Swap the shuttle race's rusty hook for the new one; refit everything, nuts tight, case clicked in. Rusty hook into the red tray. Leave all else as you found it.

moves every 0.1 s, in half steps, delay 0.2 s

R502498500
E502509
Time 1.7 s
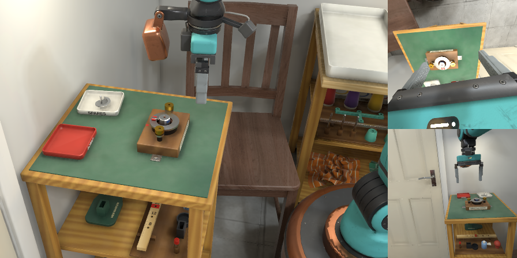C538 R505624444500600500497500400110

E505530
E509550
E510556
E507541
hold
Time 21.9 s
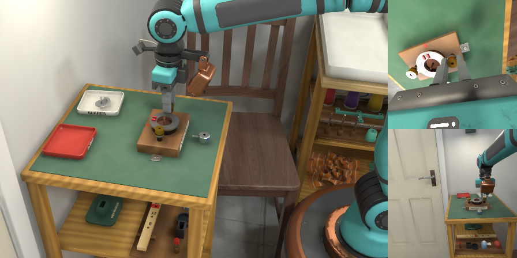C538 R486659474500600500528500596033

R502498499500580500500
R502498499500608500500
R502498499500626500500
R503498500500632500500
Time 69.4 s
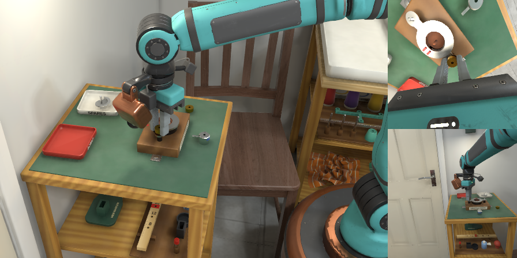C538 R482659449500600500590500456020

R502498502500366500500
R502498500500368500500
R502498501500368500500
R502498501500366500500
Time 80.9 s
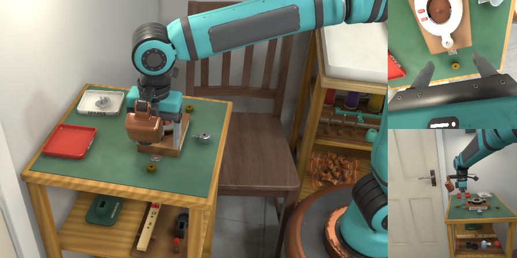C538 R481659444500600500599500483085

R514502567
R509512541
R505516519
hold
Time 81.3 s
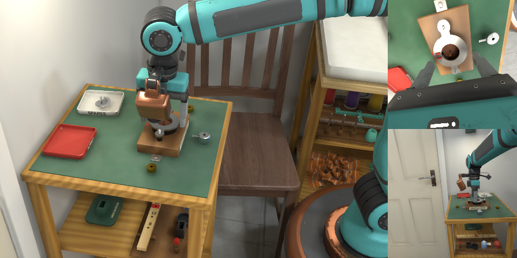C538 R484659460500600499599500483085

R502502502
hold
hold
R500498500500500500460
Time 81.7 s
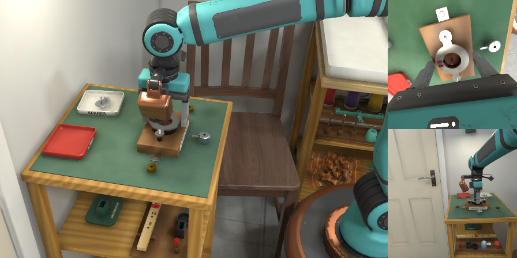C538 R485661461500600500599500483085

R500498500500500500460
R502498500500500500460
R502498500500500500490
R502492500500500500490
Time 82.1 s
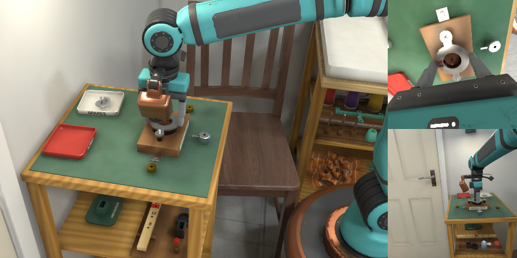C538 R485661461500600500599500483071

R502480500500500500490
R502466500
R502452500
R498450500
R490452502
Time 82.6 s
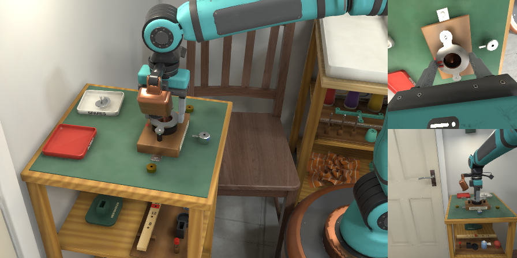C538 R484657461500600500599500483071

R471466507
R441482512
R415506515
R399528517
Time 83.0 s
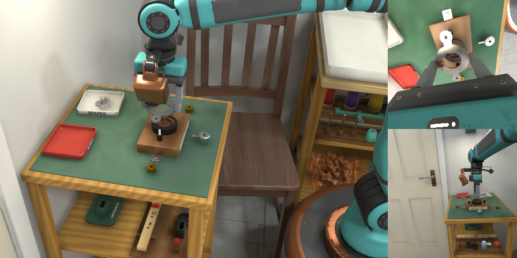C538 R480650462500600500599500483071

R401550517
R414566517
R437576511
R463576506
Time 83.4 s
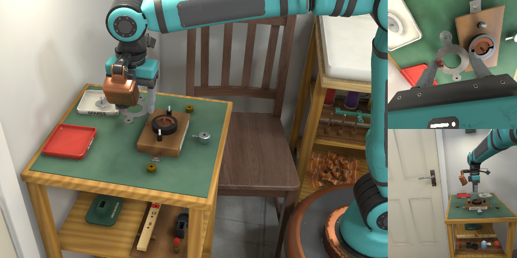C538 R462658465501600500599499483071

R484564503
R498546500
R502528500
hold
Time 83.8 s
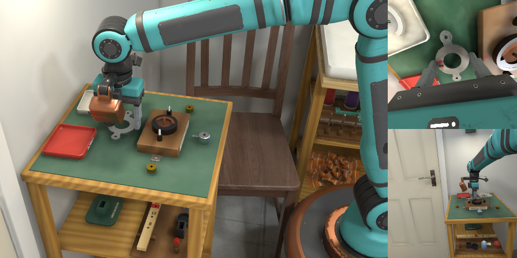C538 R457670466500600500599500483071

hold
hold
R500498500500500500514
hold
hold
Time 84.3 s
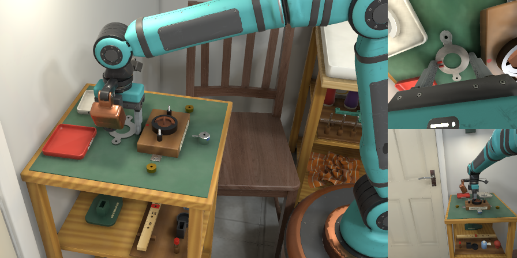C538 R457672466500600500599500483077

R502498500
R502490500
R502474500
R506452499
R510428498
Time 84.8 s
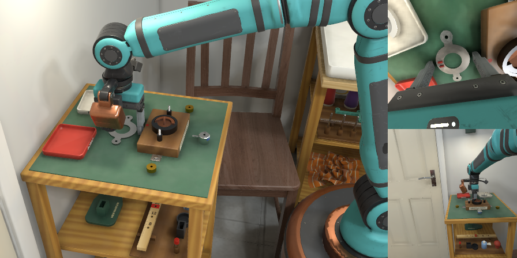C538 R457672466500600500599500483085

R528414495
R553410491
R581422486
R602444482
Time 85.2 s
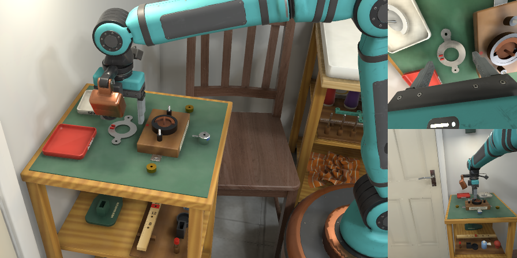C538 R460660466500600500599500483085

R604468482
R597488485
R573504489
R546518494
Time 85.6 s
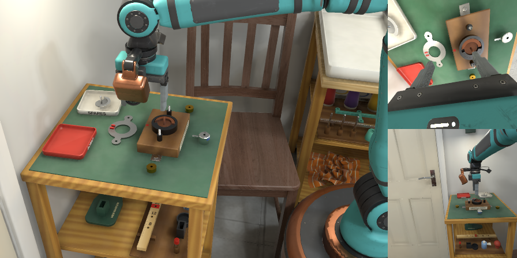C538 R476651463500600500599500483085

R524520496
hold
hold
R502498500
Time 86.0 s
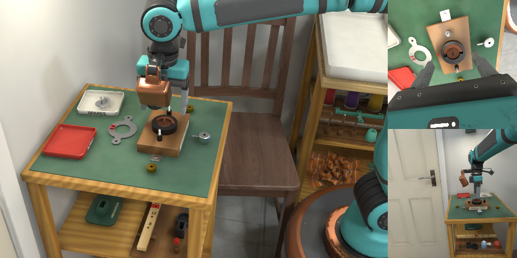C538 R484654461500600500599500483085

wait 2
R502512500500500500460
R502524500500500500460
R502534500500500500460
R500530500500500502464
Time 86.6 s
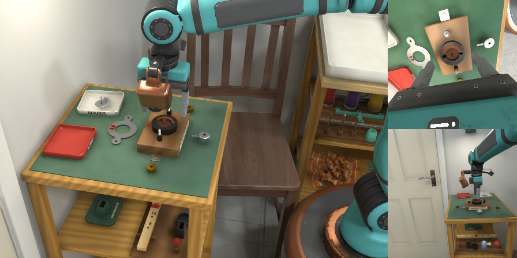C538 R484655461500600500599500483070

R500520500
R502508500
hold
hold
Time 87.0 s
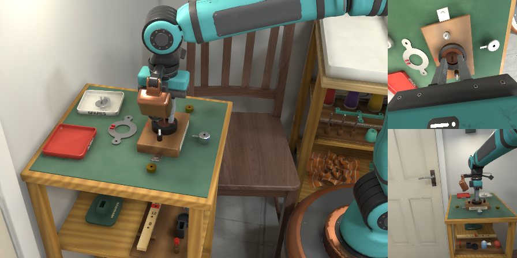C538 R484660461500600500599500483024

hold
R502498500500500500476
hold
hold
hold
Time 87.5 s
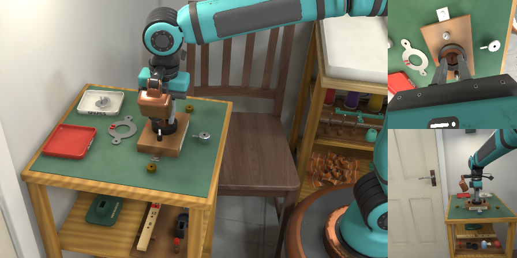C538 R484660461500600500599500483004

R502496502
R502488502
R500476500
R500460500
R498452498
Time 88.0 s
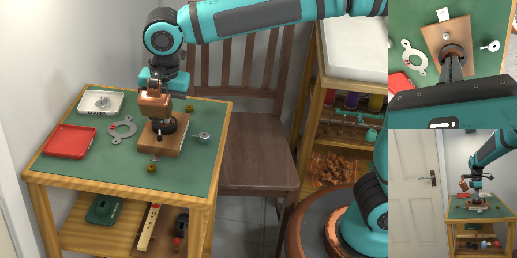C538 R484660461500600500599500483003

R483456497
R460470493
R429486488
R404494482
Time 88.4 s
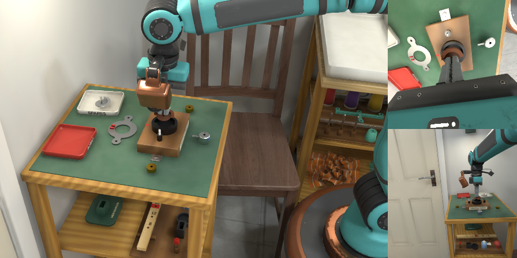C538 R483652461500600500599500483003

R389498479
R382498478
R381498478
R380498478
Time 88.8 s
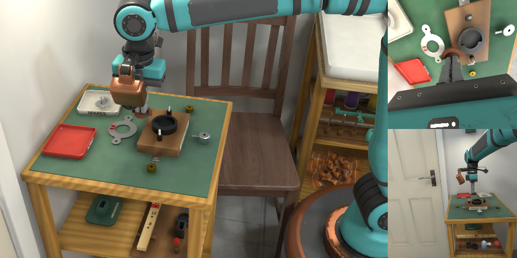C538 R463652457500600500599500483003

R380504478
R385514479
R397532481
R416548484
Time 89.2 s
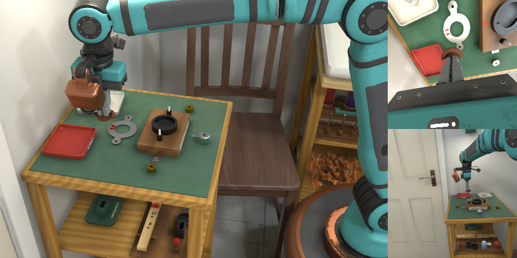C538 R444652454500600500599500483003

R445548489
R471540495
R490522500
hold
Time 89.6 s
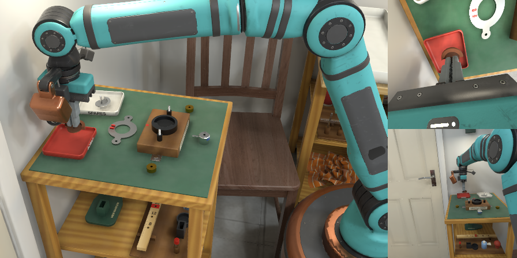C538 R430660451500600500599500483003

hold
hold
R498510498
R495522497
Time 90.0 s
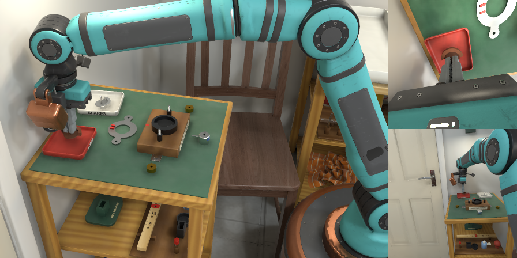C538 R429662451500600500599500483003

R495530497
R498528498
R502516500
hold
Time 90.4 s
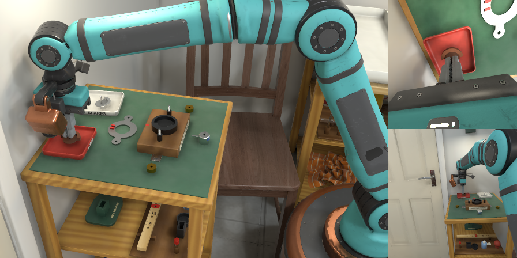C538 R428667451500600500599500483003

hold
hold
R502498502500500500521
hold
hold
